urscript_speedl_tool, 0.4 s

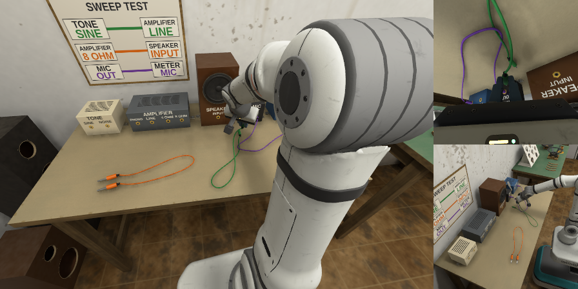R 107 427 578, 22 84 49, -91 0 42, 11. Base. Camera 1331, 0 68 73, 100 0 0

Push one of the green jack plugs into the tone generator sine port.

speedl(in_tool([0.064, 0.112, -0.259, -0.12, -0.01, -0.07]), a=5)
rq_move(255)
set_base([0.000, 0.000, 0.000])
